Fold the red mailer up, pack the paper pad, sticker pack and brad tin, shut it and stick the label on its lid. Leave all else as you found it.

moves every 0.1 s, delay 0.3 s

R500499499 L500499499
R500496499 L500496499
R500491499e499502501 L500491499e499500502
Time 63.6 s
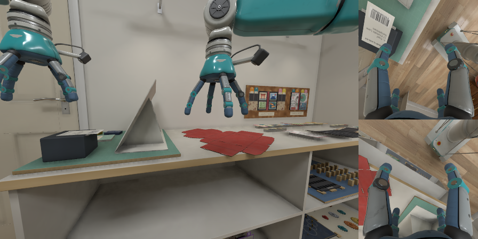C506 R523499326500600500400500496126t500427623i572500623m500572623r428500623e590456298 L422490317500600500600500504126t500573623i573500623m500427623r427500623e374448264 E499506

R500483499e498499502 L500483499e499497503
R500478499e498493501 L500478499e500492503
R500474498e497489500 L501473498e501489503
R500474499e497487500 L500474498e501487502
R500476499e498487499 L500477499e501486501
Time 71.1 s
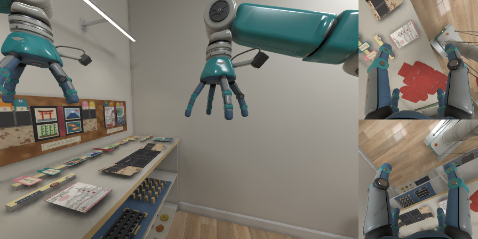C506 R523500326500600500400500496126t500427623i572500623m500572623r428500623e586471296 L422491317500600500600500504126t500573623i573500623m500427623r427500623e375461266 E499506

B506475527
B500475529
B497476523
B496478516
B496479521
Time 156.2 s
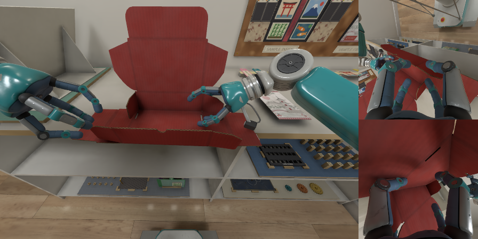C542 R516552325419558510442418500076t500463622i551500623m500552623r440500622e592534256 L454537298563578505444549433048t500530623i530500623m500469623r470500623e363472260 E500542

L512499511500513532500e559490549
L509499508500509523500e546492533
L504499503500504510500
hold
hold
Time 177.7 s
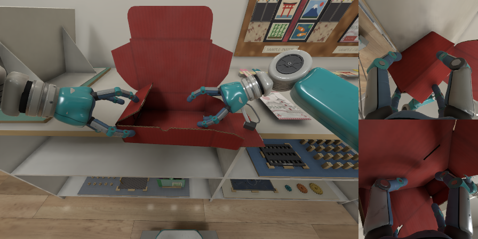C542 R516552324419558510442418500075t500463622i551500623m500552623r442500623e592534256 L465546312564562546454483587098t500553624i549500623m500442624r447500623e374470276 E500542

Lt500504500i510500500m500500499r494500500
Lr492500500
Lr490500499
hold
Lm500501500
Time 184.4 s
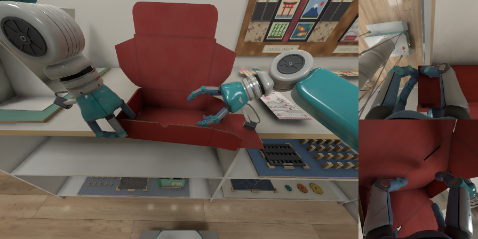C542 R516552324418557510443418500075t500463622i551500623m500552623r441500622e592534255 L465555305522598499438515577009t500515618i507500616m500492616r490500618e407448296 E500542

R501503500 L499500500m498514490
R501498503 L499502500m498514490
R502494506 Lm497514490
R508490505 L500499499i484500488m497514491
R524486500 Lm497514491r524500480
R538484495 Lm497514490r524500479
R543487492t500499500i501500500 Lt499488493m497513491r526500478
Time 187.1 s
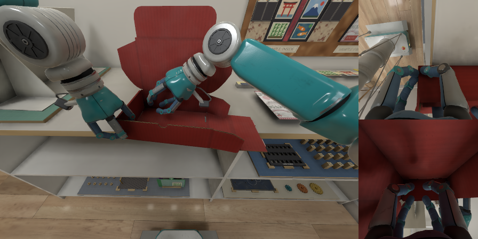C542 R482547327428569508442446439026t500481623i521500623m500520623r480500623e574525273 L465556304522598499438515577009t500515618i507500616m500492616r490500617e407448296 E500542

R501498499500500500500t500497502 Lt499489494m494512493
Rr493500503 Lt499488493m494512492r527500474
Lt499488493m494512492
Rr498500501 Lt499488493m494511493
L500498499t499488493i488500492m494511493
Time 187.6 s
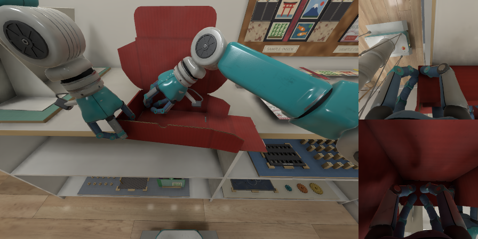C542 R479549328429570509442449436017t500484623i515500622m500515622r486500622e570523275 L465556304522598499438515577009t500515619i507500616m500492616r490500617e407448296 E500542

L500498498t499489493m493511493
Lt499489493i489500492m493511493
Lt499489493m493511493r527500473
Lt499489493m493511493
Lt499489493m493511493
R498502499 Lt499489493m493511493
R495506499 Lt499489493m493511493
R492508499 Lt499489494i490500493m493511494
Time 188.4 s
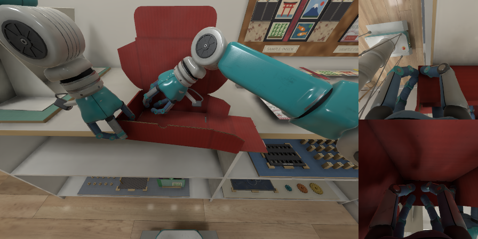C542 R479549328429570509442449436020t500483623i517500623m500516623r483500623e570523275 L465555304522598499438515577009t500515619i507500616m500492616r490500617e407448296 E500542

R492508499500501500500 Lt499489494m493511494
R493509499 Lt499489494m492511494
R493509499 Lt499489493m492511493r527500472
R491506500 Lt499489493m492510493
R489503500 Lt499489493m492510493
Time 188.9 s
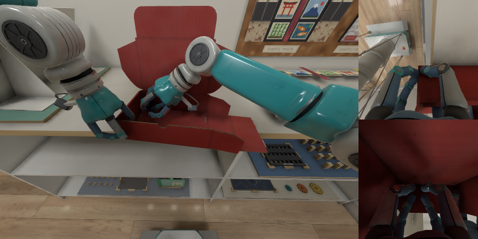C542 R476553328429570509442449437020t500483623i517500623m500516623r483500623e568524274 L465555304522598499438515577009t500515619i507500616m500492616r490500617e407448296 E500542

R491504500 Lt499489494i491500494m492510494
R496508500 Lt499489494m492510494
R500508499i501500501 Lt499489494m492510494
R500507499 Lt499489494m492510494
Rt500496502i504500502 Lt499489493m491510494r528500471
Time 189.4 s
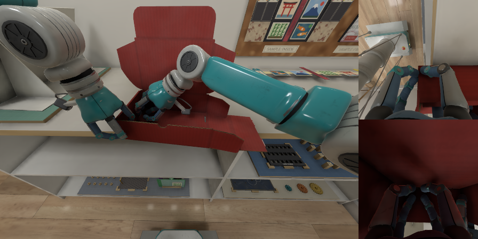C542 R471556329429569509442449436018t500485622i515500622m500516623r484500623e563523275 L464556304521598499438515577009t500515619i507500616m500492616r490500617e407448296 E500542

R500506498i505500503m500501501 Lt499489494m491510494
Rt500494503i506500503 Lt499490495i492500495m495509495r526500476
Ri507500504 Lt499495498i496500498m498504498r514500490
Rt500493504i508500504r498500501 Lt500501500i501500500m500499500r500500501
Ri509500504m500502501r499500501 Lt500501500i502500500m500498500r498500500
Rt500492504r499500500 Lt500502500i503500500m500497500r497500500
Rt500491504i510500504 Lt500501499
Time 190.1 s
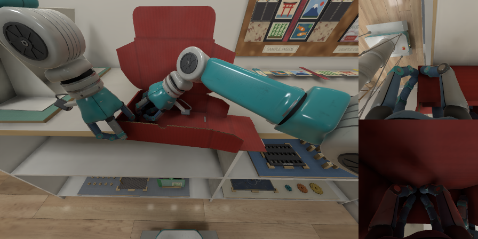C542 R471557329428569510442449436016t500486622i513500622m500516623r484500623e563523275 L464556304521598499438515577010t500515619i507500617m500492616r490500617e407449296 E500542

Rt500490504i511500504
Rt500489504
Ri512500504
Rt500488504i513500504
Ri514500504m500503500
Rt500487504
Rt500487504i515500504 L500498500
Rt500486504m500503501 L500488500
Ri515500505 L500473500t500499499
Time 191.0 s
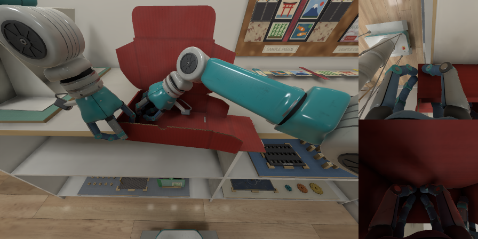C542 R471557329428569510442449436017t500486622i514500622m500516623r483500623e563523275 L465555304522598499438515577017t500519619i511500617m500489616r486500618e406448296 E500542

Rt500486505i516500505r499500501 L500464500
Rt500485505m500503502 L500462500
Ri517500505 L501472505499500493500
Rt500485505 L503486513498499485500t500500501i506500502m500496502r496500501
Rt500485505m500504502r498500501 L504495519498498480500t500503503i510500504m500491504r492500503
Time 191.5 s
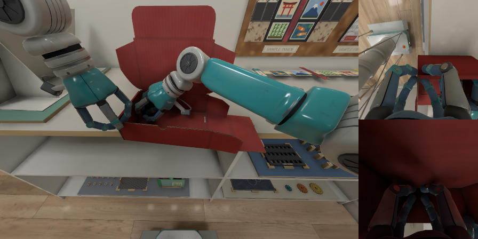C542 R471557329428569510442449436018t500485622i515500622m500516622r484500623e563523275 L465544304522598499438515577017t500519619i511500617m500489616r486500618e404442294 E500542

Ri517500505 L505496521498497478500t500505504i511500505m500489505r491500504
L505496520498497478500t500506503i509500504m500490504r492500504
Rt500484505 L504496520498498478500i506500502m500493503
Ri517500505m500505502r497500501 L505496520498498478500i504500501r497500501
Ri518500505 L505496520498498478500e485543488
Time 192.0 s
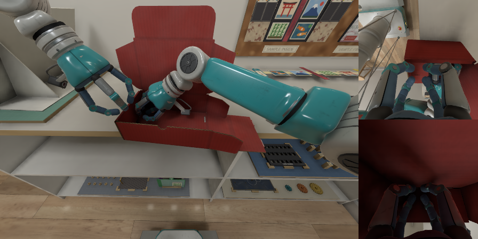C542 R471557329428569510442449436018t500484622i516500623m500516623r484500623e563523275 L467537312550586498443535575029t500522622i520500621m500480621r479500621e389448288 E500542

Rt500485505 L503500514499498484500t500501501e493534492
Rm500506502 L501505506m500499500r499500500e498521496
L500509501e500509499
Rr496500501 L500510500
L500510500
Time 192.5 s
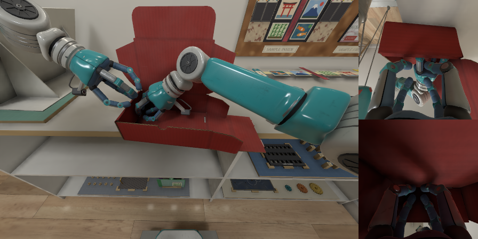C542 R471557329428569510442449436019t500484623i516500623m500516623r484500623e563523275 L470537322576565498455554571037t500526623i525500623m500475623r475500623e379470282 E500542

Ri518500504m500507502 L500512500t500501500i502500501
Rt500486504 L500512500t500502500i504500502
R500508500499501499500i518500504 L499511499t500504501i507500503
Rt500487504r496500502 Li509500503
Lt500507502i511500503
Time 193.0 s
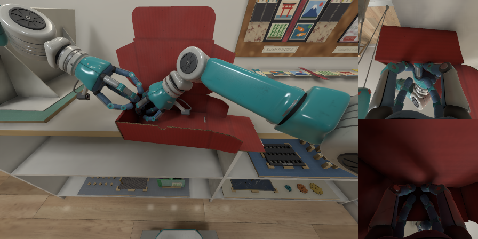C541 R471557329428569510442449436019t500483623i517500623m500516623r484500623e563523275 L470539322576565499455554572035t500522622i520500621m500474623r474500623e380473282 E500542

R501508500499500499500m500508503r495500502 Lt500508502i513500503
Rt500488504 L499510499500500499500i514500504
R504503499 L500511499t500509503i516500504
R507498499 L500512499t500510503i517500504
R511497499t500490503i515500504 L500513499t500511503i518500504
R515498499t500495501i510500502m500502500r502500499 L499514499t500512503i519500504
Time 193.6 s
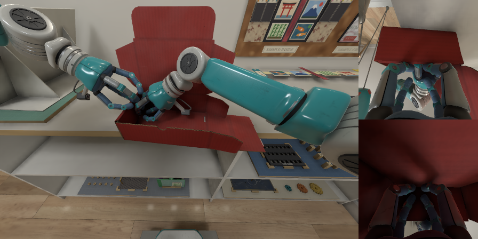C542 R471556329428569510442449436020t500483623i517500623m500516623r484500623e563523275 L470540322576565498456554572034t500522621i519500621m500474623r474500623e380473282 E500542

R516499499t500499500i505500502m500496499r503500499 L499516499t500513503i521500504
R516499499t500502499i502500501m500495498r503500499 L499517499t500514504i522500504
R516498499t500507498i498500500m500495498 L499518499t500515504i523500504
R515497500t500508498i496500499 L499519499i524500504
R509497501t500507498i491500498 Lt500516504i526500504
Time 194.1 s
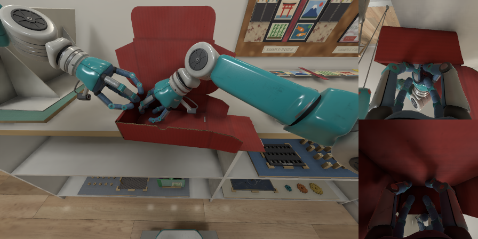C541 R477554328429569510442449437035t500473626i529500627m500522625r481500624e568525274 L470540322576565498456554571034t500522621i519500621m500474623r474500623e380474282 E500542

Ri490500497 Lt500517504i527500504
Ri492500497 Lt500518504i528500504
Li530500504
Lt500519504i531500504
Lt500519504i531500504
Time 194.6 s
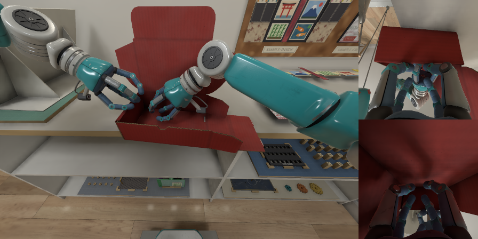C541 R483553327429569510442449437021t500483624i522500625m500517623r482500624e573526273 L470540323576565498455554571035t500522622i520500622m500474623r474500623e380474283 E500542

R499501502 Lt500520504i532500503
R498501503 Lt500520504i532500503
R498501504 Lt500521504i533500503
hold
Lt500521503i533500502
Li534500502
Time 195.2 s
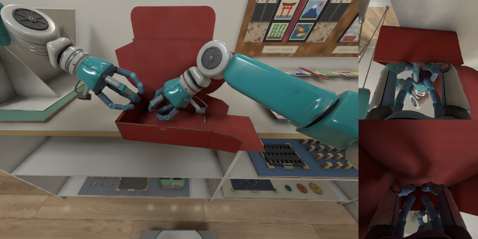C541 R482554328429569510442449437021t500483623i517500623m500517623r482500624e573526273 L470540323576565498455554571036t500524623i522500623m500474623r474500623e380473283 E500542

R502499501t500497500i503500500m500503500r497500500 L497519497t500521503
R515493497t500495500i505500500m500505500r496500500 L497512497t500521503i534500501
R531487492i504500500 L498503497
R539483489 L499495496e497496498
R540482488498502501500m500501500 L499488495500500499500t500517500i529500498m500496500r496500500
R538486489492508502500e527506482 L502480496501500501500i519500497m500495501r495500501
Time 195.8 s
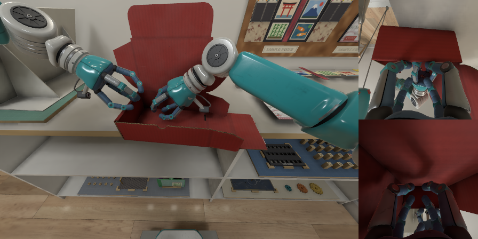C542 R487552327429569510442449437027t500480623i520500623m500520623r480500623e575526272 L470539323576565498455554572041t500529624i528500625m500474623r474500623e380473282 E500542

R537491488486515504500 L506473496501501505500t500503498i509500497m500493500r493500500
R537494488483520505500 L514480492502502514500t500493497i487500499m500508496r508500496
R536495489482521506500 L521493488503502523500t500498499i496500500m500489500r489500500
R536496490482520506500 L523500490503502527500t500496500i489500500e558442529
R536498490482519506500 L521502493503503528500t500497500i490500500
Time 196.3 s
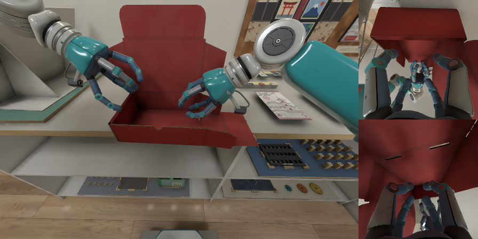C542 R508545321428568512435439455030t500478623i522500623m500522623r479500624e591529264 L472530321572570498453551572065t500548624i559500623m500469623r469500623e380464282 E500542

R536499490481519506500 L519504497503503528500t500498500i491500500m500493500r493500500
R534498490482519506500 L519507500502502528500t500501500i497500500m500495500r495500500
R522498493489512504500 L518511505502503528500t500511500i509500500m500487500r487500500
R508499497496504502500 L517514508502503526500t500520500i519500500m500479500r479500500e570501507
L512510506501502517500t500525500i525500500m500474500r474500500e548505503
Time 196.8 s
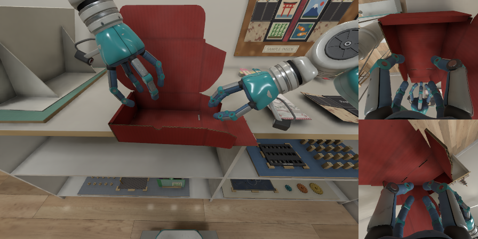C542 R527544316425565516435424504030t500478623i522500623m500522623r478500624e602533250 L482532317530595499439520577069t500542623i544500623m500459623r459500623e409439295 E500542

R499500500500500500500 Lt500519499
L500500499500500501500t500509499i510500499
L499499499
hold
hold
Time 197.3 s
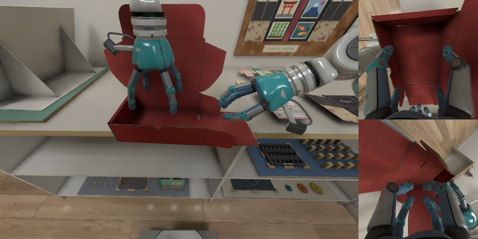C542 R531544315425564517438423514030t500478623i522500623m500522623r478500624e604533245 L488537320500600500439500579125t500570623i569500624m500431624r431500624e436438298 E500542

hold
R500498498
R500498497 L500499499
L499499499
hold
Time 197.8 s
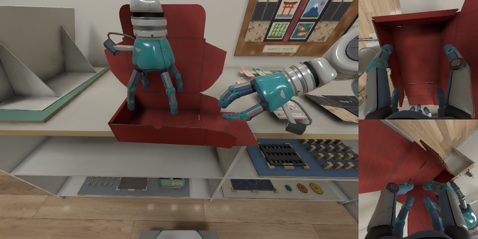C542 R531544315425564517438423514030t500478623i522500623m500522623r478500624e604533246 L488537320499600500439500579126t500570623i570500623m500429623r429500623e436438298 E500542

hold
hold
R506499501498502501500 L496505499500498500500t500505498i505500498m500495498r495500498
R511499502495504502500e500500496 L492511500500496500500
R514499503494505502500 L490513500500496500500t500504499
R513499503494505502500 L491513501501496500500t500501500i502500500m500499500r499500500
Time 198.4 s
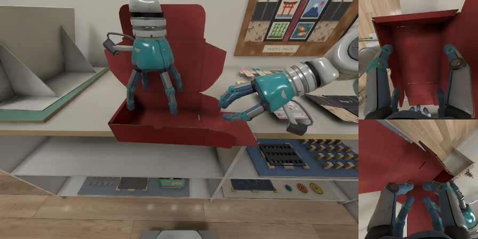C542 R531543314425564517438423514030t500478623i522500623m500522623r478500624e604533245 L487537320499600500439500579126t500570623i570500623m500429623r429500623e436438298 E500542

R513499503494505502500 L493514500t500505497i506500497m500494497r494500497
R513499504494505502500 L496515500500499500500t500503499i503500499m500497499r497500499
R512500505493506503500 L498516500t500509494i509500494m500491494r491500494
R511500507492506503500 L499516500t500500501i500500499m500500499r500500499
R510500508492506503500 L499516500t500507496i507500495m500493495r493500495e504512502
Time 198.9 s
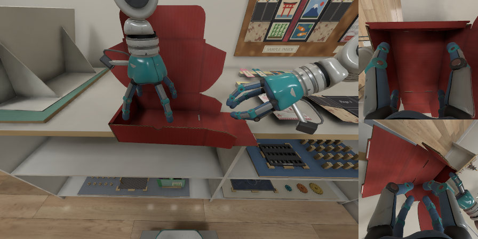C542 R538544316424563517442423527030t500478623i522500623m500522623r478500624e606533244 L483544320499600500434500575126t500576621i576500621m500424621r424500621e435442299 E500542

R509500510492507503500 L499516500t500508494i509500494m500491494r491500494e506512502
R508501510492507503500 L499516500i509500494m500491494r491500494e506513502
R507501510492506503500 L499515500e503511501
R505501511492506503500 L500512499
R503501513492506503500 L500508500
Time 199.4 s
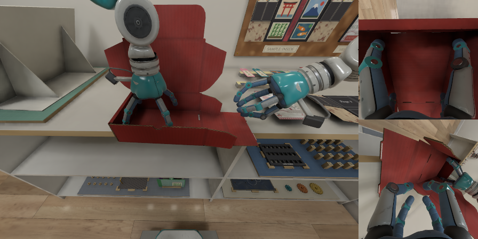C542 R543545320423561517451425544030t500478623i522500623m500522623r478500624e606532245 L482554320499600500434500575126t500586616i585500616m500415616r415500616e436448301 E500542

R503501513492506502500 L500506500
R503501512492506502500 L500506499
R503501512493506503500 L500504499500499500500
R503502513493506503500 L500501500500498500500
R503502513494505502500 L500499501500498500500
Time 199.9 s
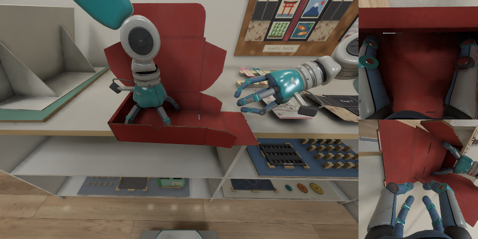C542 R546545327421560516460431560030t500478623i522500623m500522623r478500624e605531250 L482560321499600500434500575126t500590612i590500612m500410612r410500612e438453301 E500542

R503502512494505502500 L500499501500498500500
R503501513493505502500 L500501500
R502501512493505502500 L500502499500499500500
R501500507
hold
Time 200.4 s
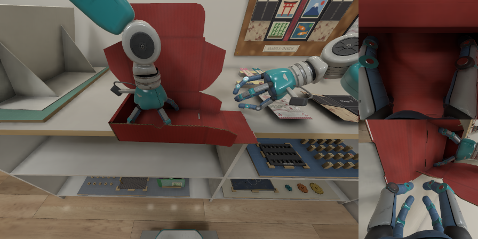C542 R548547334420558516470438572030t500478623i522500623m500522623r478500624e603530255 L482561321499600500432500573126t500590612i590500612m500410612r410500612e438454301 E500542

hold
R496505508
R493511516500501500500 Lr501500501
R490513519 L499501499m500501501r502500501
R490512517
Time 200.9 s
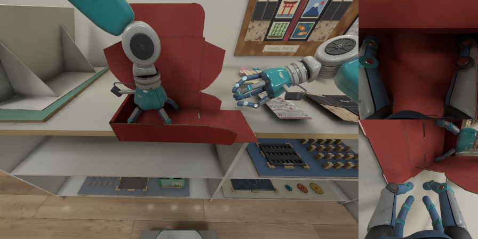C542 R548548338420558516474442577030t500478623i522500623m500522623r478500624e602528258 L482561321500600500431500572126t500590612i590500612m500409611r409500611e437454301 E500542

R484507511 Lm500502501
R477502504
R474499500
R476498497
R483499489500502500500
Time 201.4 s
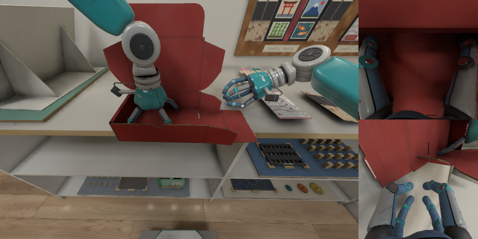C542 R542554346420557516475442578030t500478623i522500623m500522623r478500624e595527265 L482561321500600500431500572126t500590612i590500612m500409611r410500612e437454301 E500542

R492499480500504500500
R497499475500505500500
R497498475500504500500
R493499478500502500500 Lr501500501
R489499480500501500500e495508482
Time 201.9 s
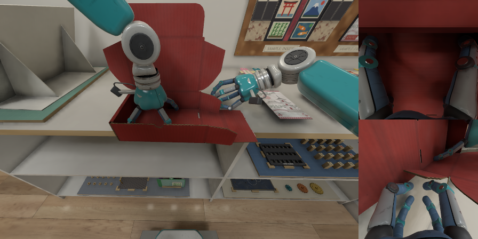C542 R532554342420558519477442578030t500478623i522500623m500522623r478500624e592530261 L482561321500600500431500572126t500590612i590500612m500410612r410500612e437454301 E500542

R485499482
R482499484i501500500
R480500487500502500500 Lm500501501
R478499490500505500500 Lr502500502
R477499495500507500500
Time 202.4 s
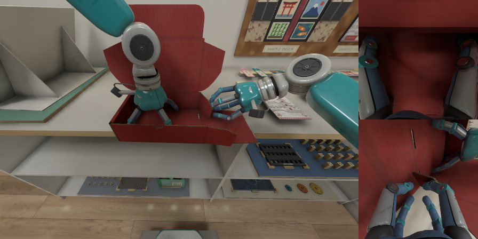C542 R528554331421557523481442579030t500478623i521500623m500522623r478500624e591536250 L482562321500600500431500572126t500590612i590500612m500410612r409500611e437455301 E500542

R476499498500510500500i502500501
R476499503500511500500
R478499506500511500500 Lr503500501
R487499505500507500500
Rm500502501
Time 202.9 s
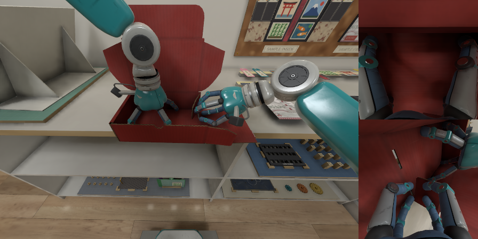C542 R516554327424558531489442581030t500478623i522500623m500521623r478500624e585540245 L482562321500600500431500572126t500590612i590500612m500410612r409500612e437455301 E500542

R500499500
hold
hold
Li499500500r501500501
Rm500502501 Lm500502501
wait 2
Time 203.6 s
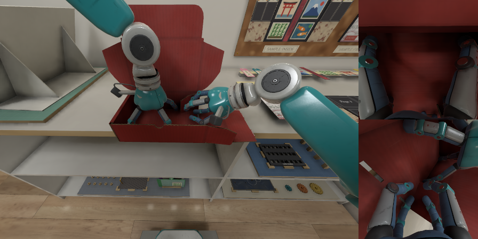C542 R511554329428557538498442582030t500478623i522500624m500521623r478500624e579541244 L482562321500600500431500572126t500590612i589500612m500410612r410500612e437455301 E500542

Rm500502500
hold
Li501500500
Lm500501501
Li501500500
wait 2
R502499499500499500500
R515499497500494500500
R530498494500489500500 Lr503500502
R537498493500488500500 Lm500502502
R537498494500490500500m500499500
R534498491500491500500 Li499500500
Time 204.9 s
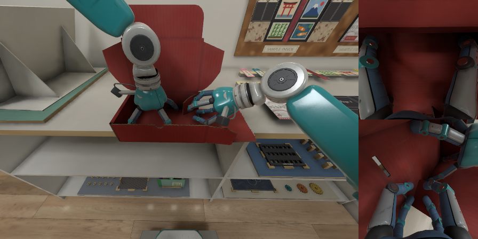C542 R515554328426558534493442581031t500478623i522500624m500523623r478500624e581540245 L482562321500600500431500572126t500590612i591500612m500410612r410500612e438455301 E500542

R530499486500492500500
R525499478500491500500e516498486
R519499471500490500500e515500482
R516499467500490500500
R516499466500490500500
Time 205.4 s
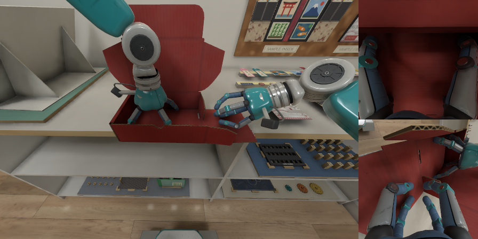C542 R533554322421558520478442579031t500478623i522500624m500522623r478500624e596537244 L482562321500600500431500572126t500590612i590500612m500410612r410500612e437455301 E500542

R517498467500490500500 Lm500503501
R515498469500491500500
R510499480500494500500 Li501500500
hold
hold
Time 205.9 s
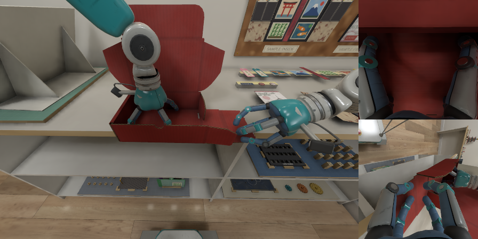C542 R542554304419558506464442573030t500478623i522500624m500522623r478500624e605536234 L482562321500600500431501572126t500590612i590500612m500410612r410500612e437455301 E500542

hold
R495498487 Li499500500m500501501
R491498475
R490498470
R490498472
